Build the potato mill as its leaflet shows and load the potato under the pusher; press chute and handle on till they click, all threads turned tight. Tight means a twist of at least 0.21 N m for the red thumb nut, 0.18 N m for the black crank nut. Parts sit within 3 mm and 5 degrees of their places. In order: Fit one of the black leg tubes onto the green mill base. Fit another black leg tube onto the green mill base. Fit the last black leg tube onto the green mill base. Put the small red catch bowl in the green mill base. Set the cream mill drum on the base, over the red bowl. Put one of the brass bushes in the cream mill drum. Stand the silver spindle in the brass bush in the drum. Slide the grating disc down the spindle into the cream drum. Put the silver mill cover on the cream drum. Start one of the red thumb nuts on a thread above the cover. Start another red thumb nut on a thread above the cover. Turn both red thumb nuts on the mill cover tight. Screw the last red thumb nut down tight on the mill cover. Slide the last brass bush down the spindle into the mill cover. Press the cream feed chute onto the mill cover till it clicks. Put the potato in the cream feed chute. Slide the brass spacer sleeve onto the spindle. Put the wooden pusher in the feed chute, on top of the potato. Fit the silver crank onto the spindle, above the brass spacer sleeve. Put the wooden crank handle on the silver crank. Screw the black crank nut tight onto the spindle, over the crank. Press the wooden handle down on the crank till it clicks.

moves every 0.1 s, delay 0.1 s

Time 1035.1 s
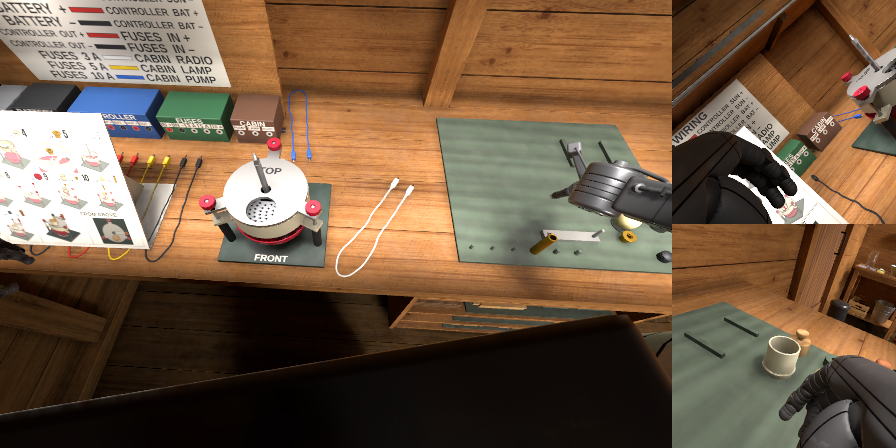C560 R629630336499589546600497508027t512511605i513567605m505537562r492533555l482533550e626556250 L379606285516591539467542416032t513483605i520438605m505439605r492466556l482467550e383554182

R569512477503509502500
R568513477503508501500
R566514478502507501500
R560517480
R550519483501503500500
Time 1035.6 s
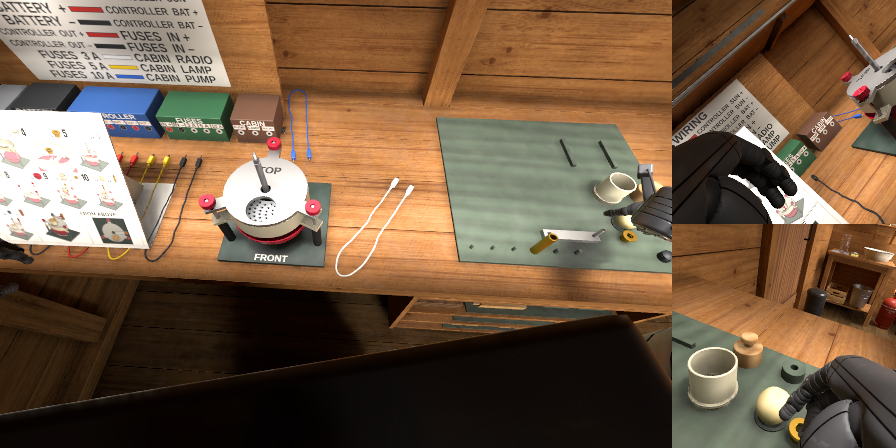C560 R654635327501587549600500498027t512511605i513567605m505537562r492533555l482533550e627555245 L379606285516591539467542416032t513483605i520438605m505439605r492466556l482467550e383554182

R534520488
R520517493
R509511497
hold
hold
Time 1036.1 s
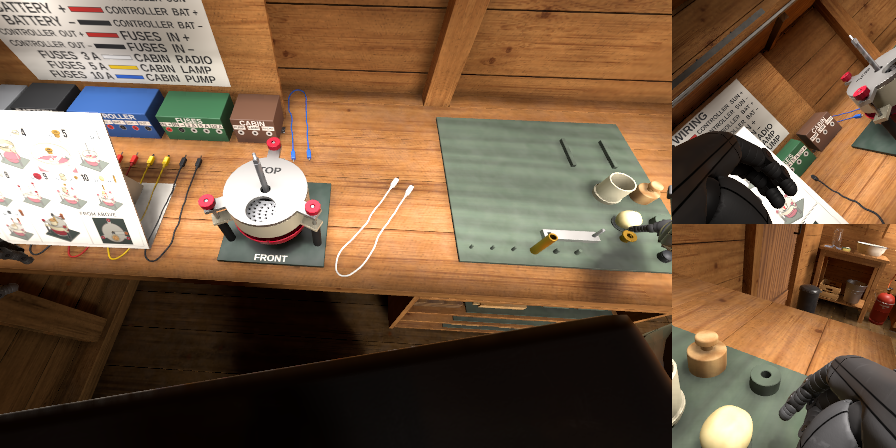C560 R669643322502587550600500495027t512511605i513567605m505537562r492533555l482533550e626556249 L379606285516591539467542416032t513483605i520438605m505439605r492466556l482467550e383554182

hold
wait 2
R499500501
R498500501
hold
hold
